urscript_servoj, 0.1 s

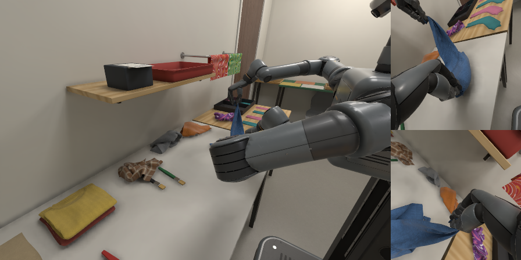R joints 47 95 -47 128 70 -55 45, 555 -280 1026, -1 -1 -100, 98 18 -1, 0, tips 14 34 124, 24 47 124, 6 51 126, -13 48 121. L joints 60 42 -88 136 23 -71 74, 359 -79 888, -2 0 -100, -75 66 1, 0, tips 13 -41 123, 23 -47 124, 6 -53 127, -13 -47 121. Torso joints 643. Base. Camera 232 672 1317, 47 -77 -43, -85 -53 2
servoj([0.8125, 1.6661, -0.8211, 2.2313, 1.2226, -0.9530, 0.7861]) # right
rq_move(255) # right
set_thumb([0.014, 0.034, 0.124]) # right
set_index([0.024, 0.047, 0.124]) # right
set_middle([0.006, 0.051, 0.126]) # right
set_ring([-0.013, 0.048, 0.121]) # right
servoj([1.0519, 0.7379, -1.5441, 2.3761, 0.4032, -1.2430, 1.2903]) # left
rq_move(255) # left
set_thumb([0.013, -0.041, 0.123]) # left
set_index([0.023, -0.047, 0.124]) # left
set_middle([0.006, -0.053, 0.127]) # left
set_ring([-0.013, -0.047, 0.121]) # left
set_torso([0.643])
set_base([0.000, 0.000, 0.0000])

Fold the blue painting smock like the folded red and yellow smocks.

servoj([0.7771, 1.6714, -0.8347, 2.1680, 1.2554, -0.8798, 0.6759]) # right
set_thumb([0.019, 0.059, 0.116]) # right
set_index([0.023, 0.036, 0.119]) # right
set_middle([0.006, 0.042, 0.121]) # right
servoj([1.0219, 0.8236, -1.5434, 2.4385, 0.3654, -1.2615, 1.3016]) # left
set_thumb([0.023, -0.080, 0.100]) # left
set_index([0.022, -0.026, 0.112]) # left
set_middle([0.006, -0.035, 0.118]) # left
set_ring([-0.012, -0.048, 0.121]) # left
set_base([0.000, 0.000, 0.0002])
